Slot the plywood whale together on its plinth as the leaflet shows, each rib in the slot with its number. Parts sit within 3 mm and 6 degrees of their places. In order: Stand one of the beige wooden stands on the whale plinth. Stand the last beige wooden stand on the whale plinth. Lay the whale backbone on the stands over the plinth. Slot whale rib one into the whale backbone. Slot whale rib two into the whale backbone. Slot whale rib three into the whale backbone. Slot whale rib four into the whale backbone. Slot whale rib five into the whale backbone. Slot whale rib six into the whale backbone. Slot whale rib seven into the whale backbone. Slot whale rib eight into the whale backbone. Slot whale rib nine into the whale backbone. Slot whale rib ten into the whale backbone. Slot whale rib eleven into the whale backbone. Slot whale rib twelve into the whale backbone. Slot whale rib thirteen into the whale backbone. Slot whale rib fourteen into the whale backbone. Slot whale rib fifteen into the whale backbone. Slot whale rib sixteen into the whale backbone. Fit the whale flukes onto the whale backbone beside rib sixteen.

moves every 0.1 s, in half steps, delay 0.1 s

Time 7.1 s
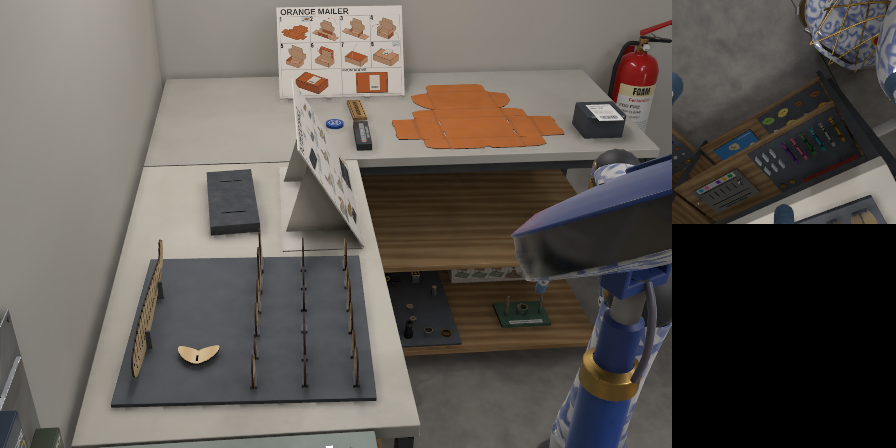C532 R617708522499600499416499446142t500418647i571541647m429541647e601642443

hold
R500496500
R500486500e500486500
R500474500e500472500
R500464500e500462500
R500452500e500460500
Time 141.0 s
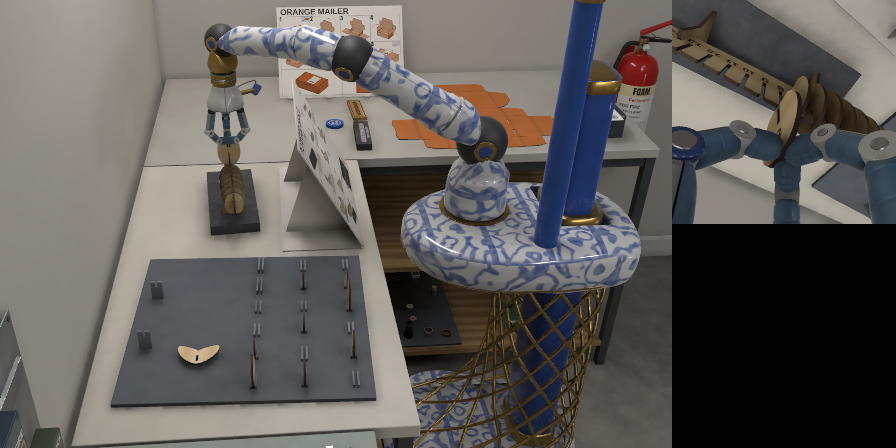C532 R441709677501600496518496402001t500490632i505506631m495506632e513644643

R502536500
R500536500t500516487i482488481m518487481
R500536500t500506496i493495495m507495495
R500532500t500499500i500500501m500500501
R502524500t500498500i501501500m499501500
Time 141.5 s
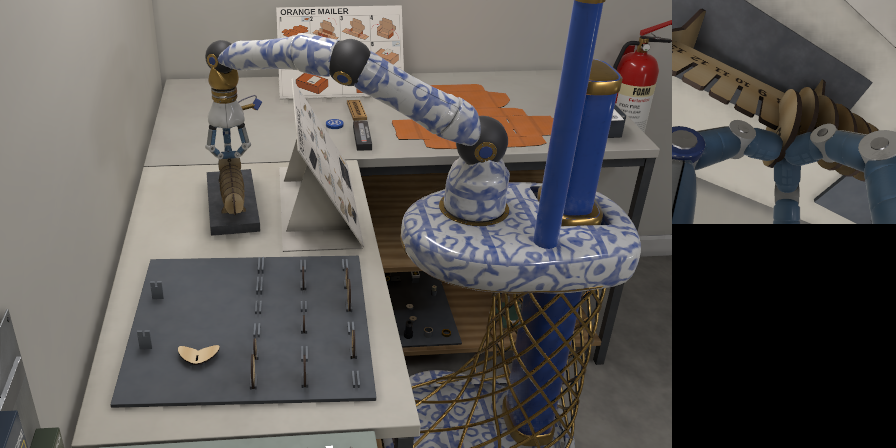C532 R441720677501600496518496402001t500490632i505506632m494506632e512646642

R502514498t500498500i502501500m499501500
Rt500498500i502501499m498501499
R500500498t500495499i505502499m495502499
Rt500495500i505502500m495502500
Rt500498500i505501501
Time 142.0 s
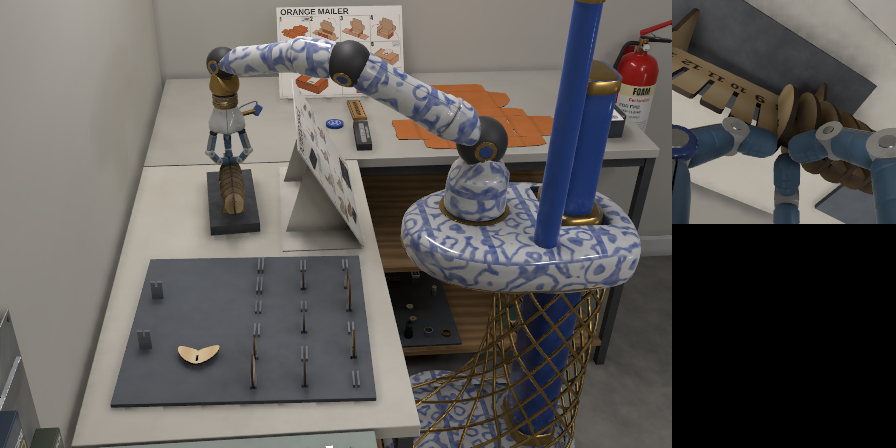C532 R441723676501600496518496402009t500486633i509507632m491507632e512646642

Rm497500500
Rm498499500
R500498500
R500486500
R502472494t500497500i503501500m497502500
R505466470500498500500t500496500i504502500m496502500e509484476
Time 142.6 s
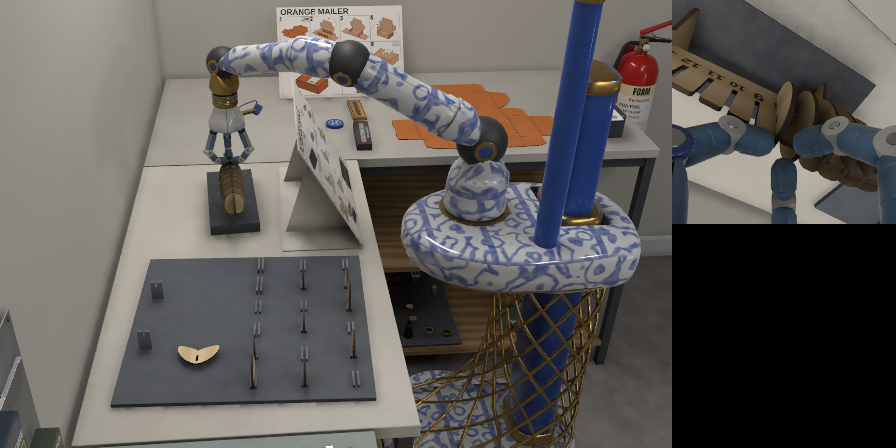C532 R441721676501600496518496402016t500484633i513508632m487508632e512646642

R508468442500494500500
R513482418500484500500
R519496407500474500500i501500500
R523506403502468500500
R527510403502464500500
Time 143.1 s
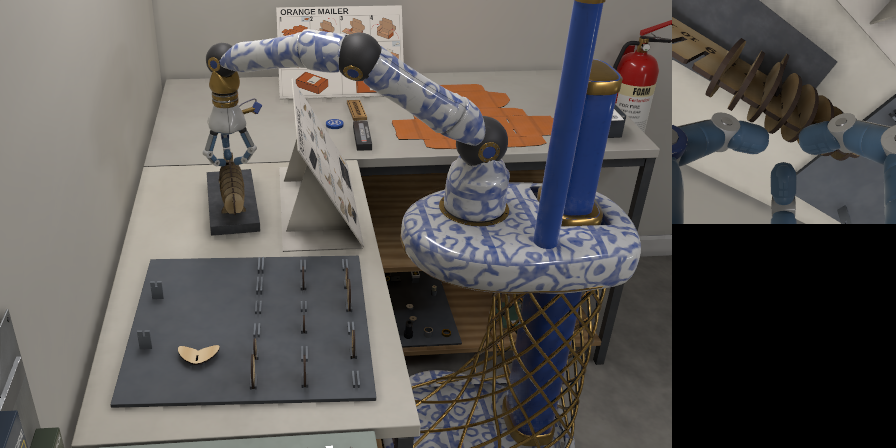C532 R443716660500600496529496404024t500480633i517510632m483510632e517638632

R531512407500462500500e532472451
R535512411500464500500
R541514411500464500500
R545514412500464500500
R549512416502464500500
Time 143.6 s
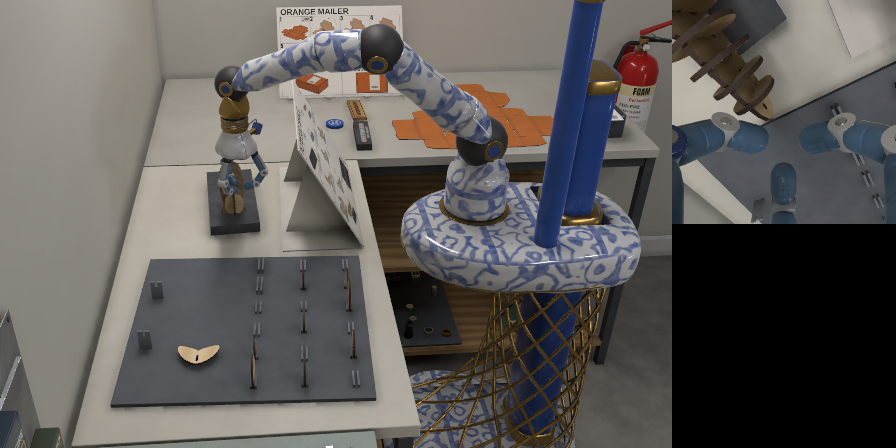C532 R452719634501600497560497420024t500480633i517510632m483510632e527630619

R553512420502464500500
R561512420500464500500e543476474
R565512424500464500500
R567512428500464498500
R570512432500462498500
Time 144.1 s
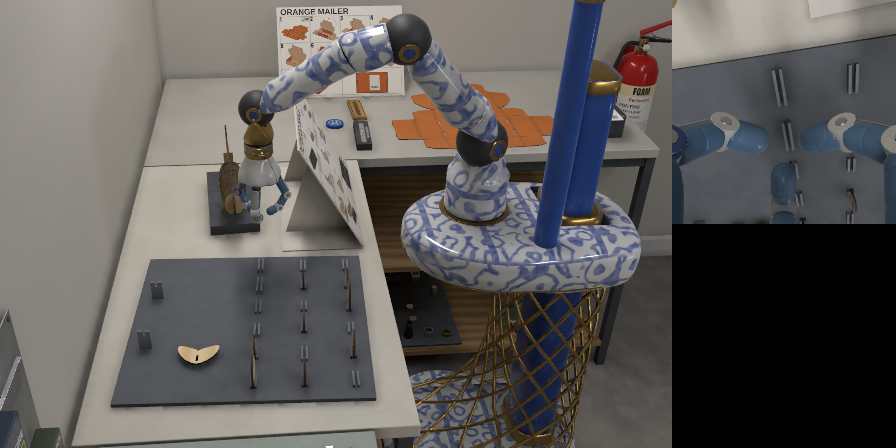C532 R465723614500600498581499442024t500480633i517510632m483510632e539622612

R572510437500462500500
R576510437500464500500
R578510441502464500500
R580510445502464500500e544482494
R582512447500466500500e542484495
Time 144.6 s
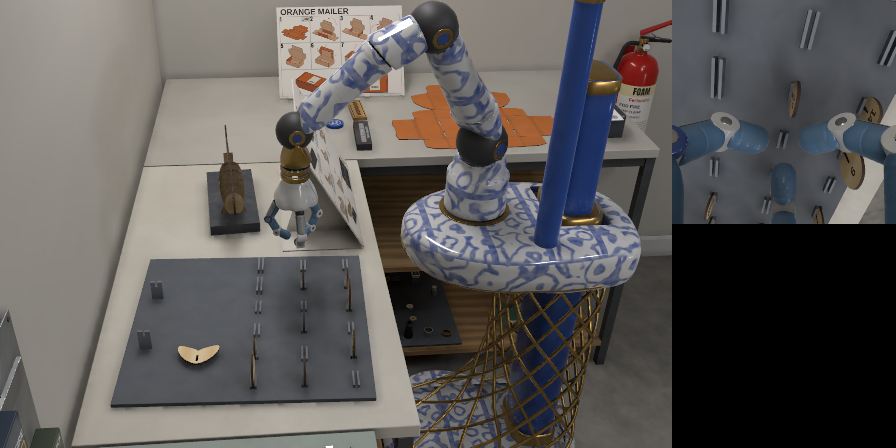C532 R487726594500600500597500477024t500480633i517510632m483510632e552616611

R584514449500466500500e538486497
R580516455500472498500
R571518460500482498500
R557522470
R541524479
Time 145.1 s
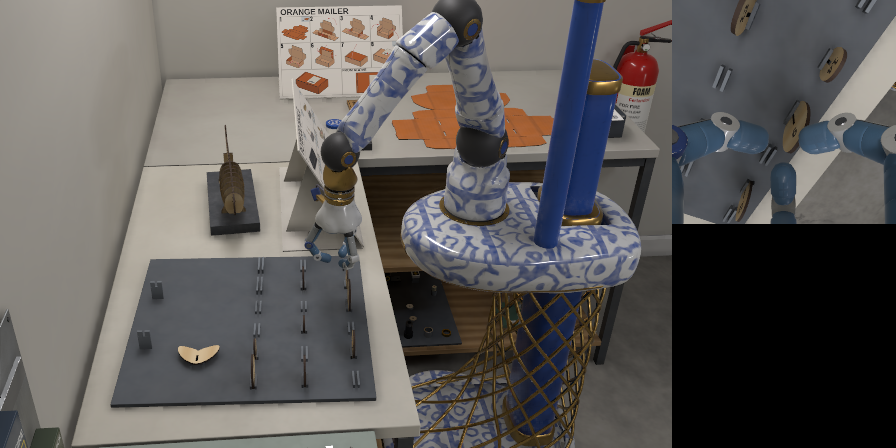C532 R509730581500600500600500504024t500480633i517510632m483510632e561612609

R520516491500498500500
hold
hold
hold
R500512496498502498500
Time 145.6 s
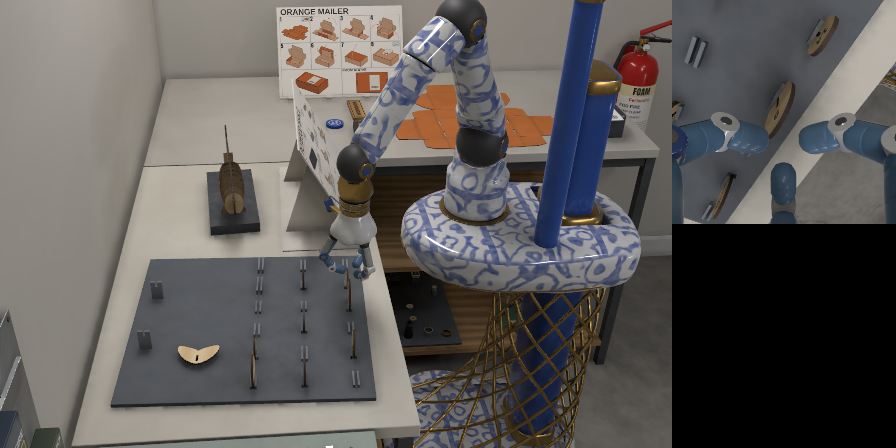C532 R514734578500600500600500506024t500480633i517510632m483510632e563613608

R502526494t500503500i498499500m502499500
R500532496t500505500i496498500m504498500
R498530500t500505500i496498500
R498524500t500504500i496498500m504498500
R498516500500500500500t500504500i496498500m504498500
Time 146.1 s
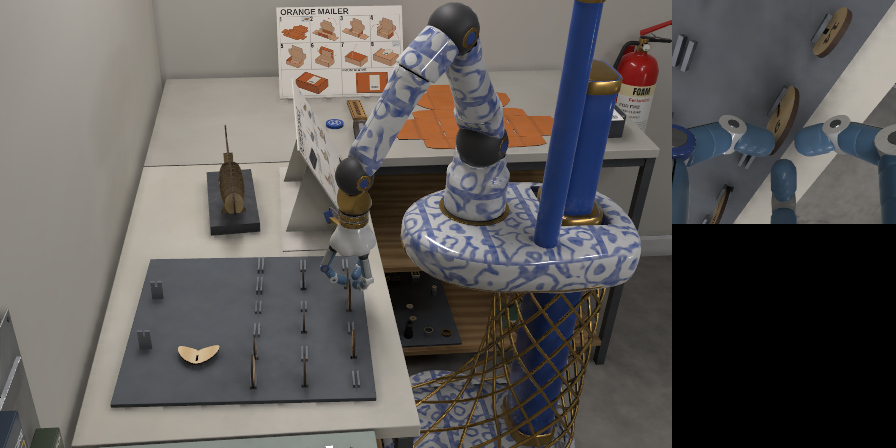C532 R514741577501600500600499505016t500485633i514508633m486508632e559615605

R498508500t500504500i496498500m504498500
Rt500504500i496497500m504498500
Rt500499500i496497500m504498500
Rt500499500i498498500m499500500
Rt500508494i491494492m509494492
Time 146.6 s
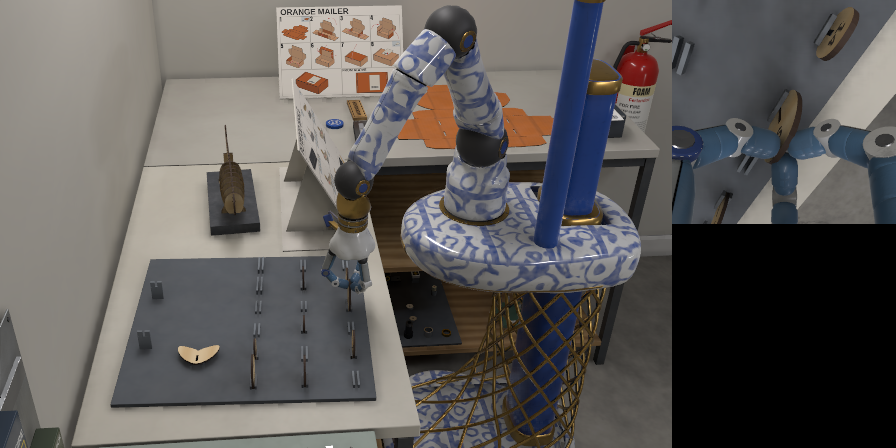C532 R514742577501600500600499505007t500488633i509506633m491506633e558616603

Rt500517487i483490482m518489482
R500498502t500521483i478486475m523486476
R500488502t500520484i479486476
R500476500
R500460500
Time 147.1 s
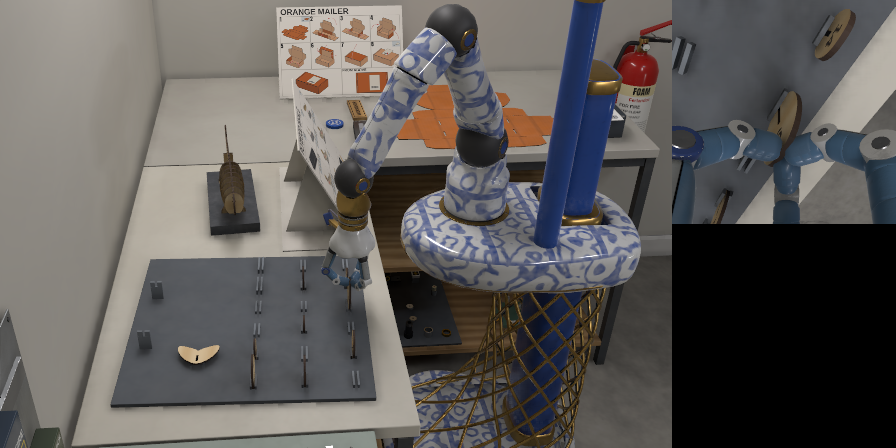C532 R514741578501600500600499505002t500490632i506506631m494506630e558616604

R500450500
R500446500i479485476e529484521
R500448500
R502470500
R500490500
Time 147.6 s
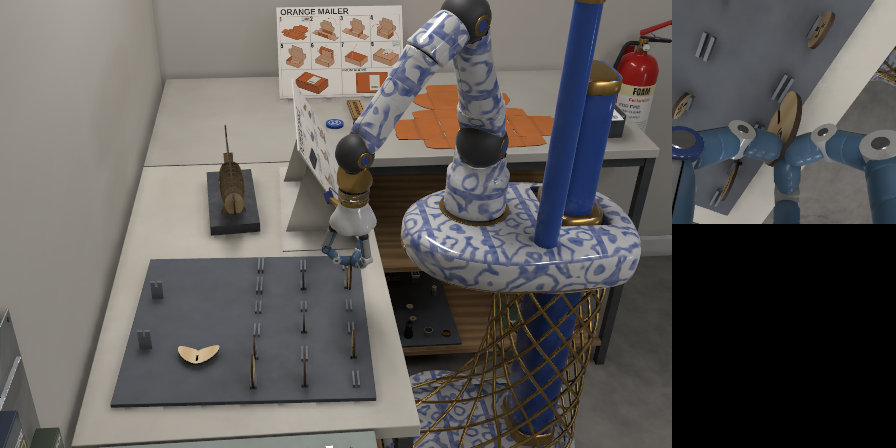C532 R514728578500600499600500505001t500490632i506506631m494506631e565611610

hold
hold
R480482509
R457464521500504500500
R439462534500514500500
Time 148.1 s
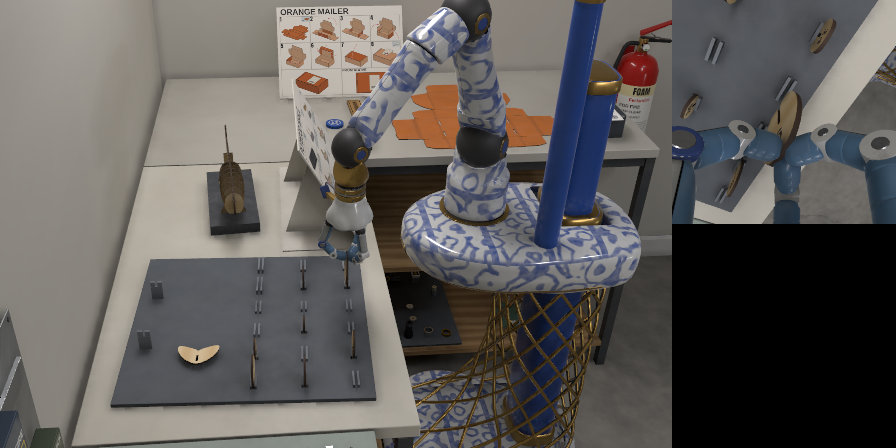C532 R511725579501600500600499505001t500490632i506506631m494506631e565611612

R422466545500524498500
R414472553500530498500
R414478557502536500500
R418482561502538500500t500519484i479485474
R422482565500538500500
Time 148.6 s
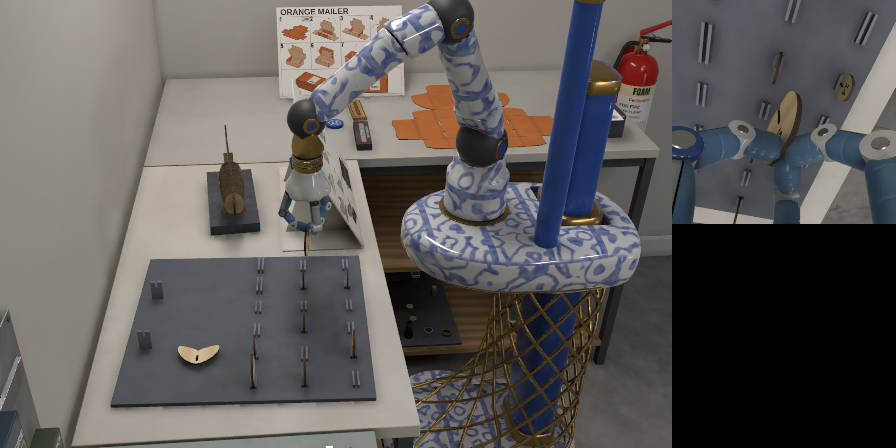C532 R490717592502600500598498478001t500490632i506506631m494506631e558613613

R423482571500536500500e462518499
R427482573500536500500e460520499
R431484574500538502500
R433484580500538502500
R437484584500538500500
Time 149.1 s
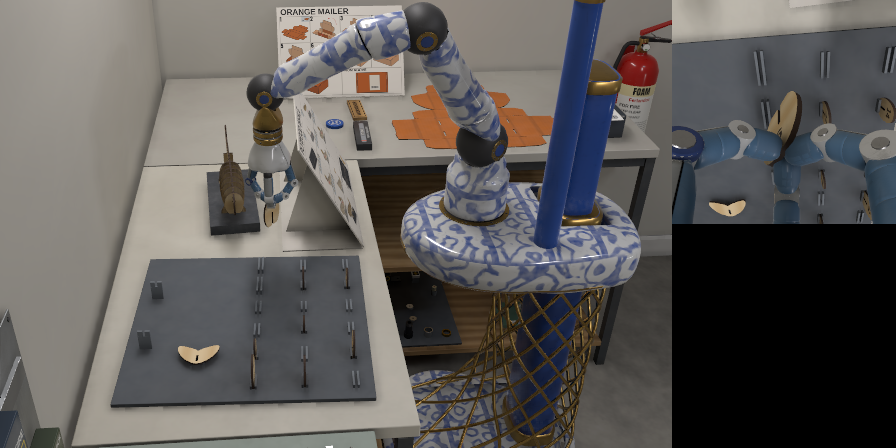C532 R470712612502600499584498445001t500490632i506506631m494506631e546618614

R441484584500538500500
R445484586502536500500
R447484590502538500500e451530520
R451484592500538500500e451532526
R455484594500538500500e453534534
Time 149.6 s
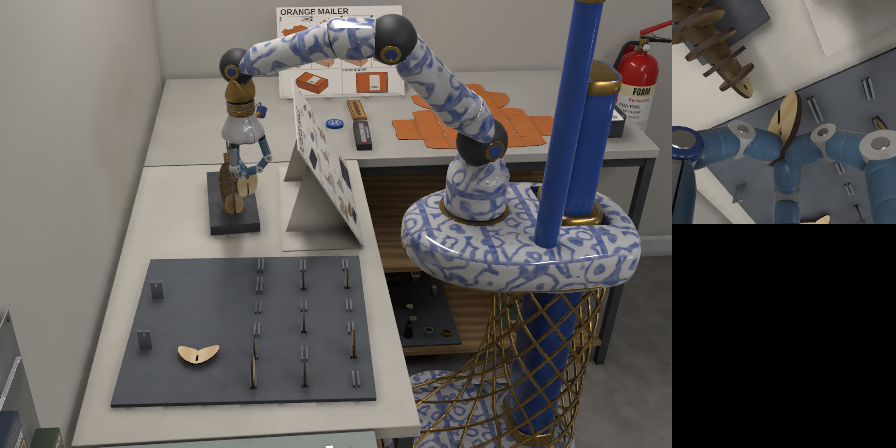C532 R455707636503600498559497419001t500490632i506506631m494506631e532625619

R459486597500538500500e454536542
R461486597500538502500e456538548
R464488599500536502500e458540555
R466490599500534500500
R471494595500524500500
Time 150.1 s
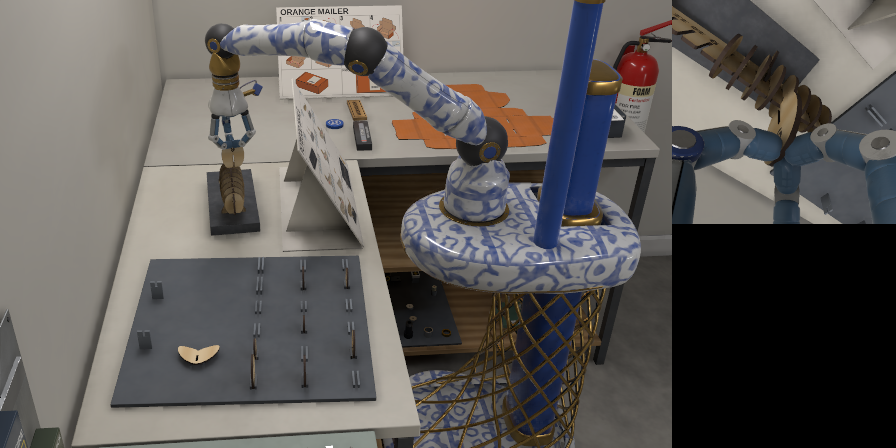C532 R444703663503600497528497404001t500490632i505506631m494506631e519636632

R477500587500514500500
R484512567500508502500t500519485i478485473
R488520548
R495514524
R498504508i479485475
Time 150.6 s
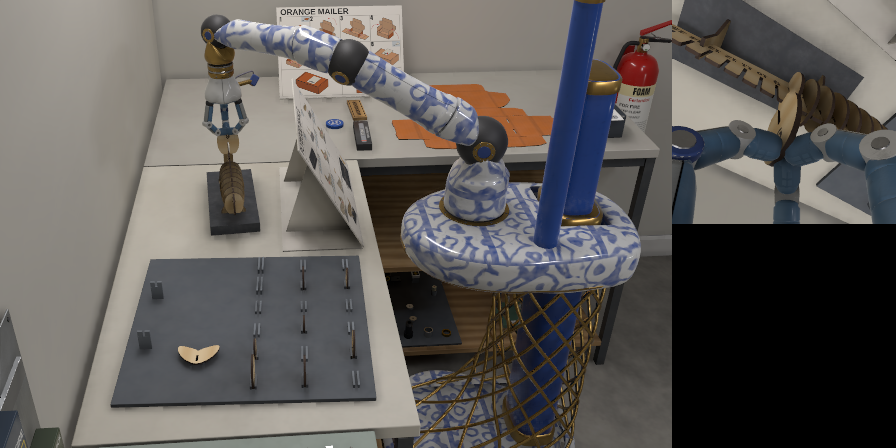C532 R440706681503600497518496402001t500490632i505506631m494506631e512648648

R500500500
hold
R500500500
R500508500502500500500
R500518500
R500522498502500500500
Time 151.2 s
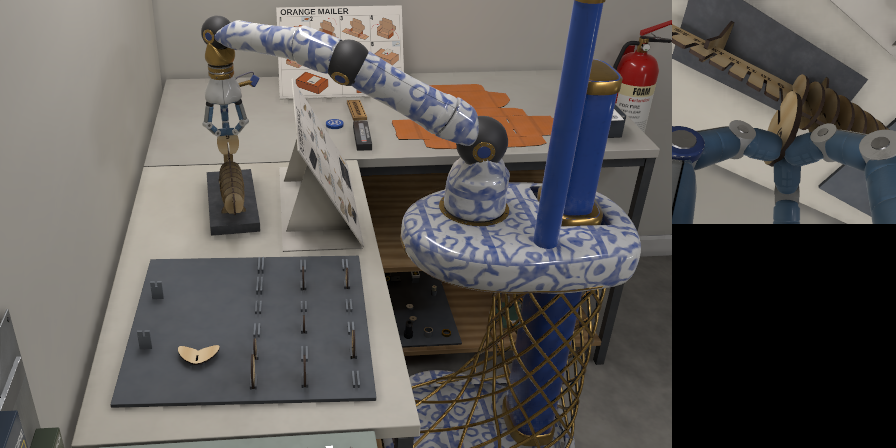C532 R439707682502600497518497402001t500490632i505506631m494506631e511648648

R500522500
R500526500
R500530500
R500532498
R500534498t500514490i483488483m517488483
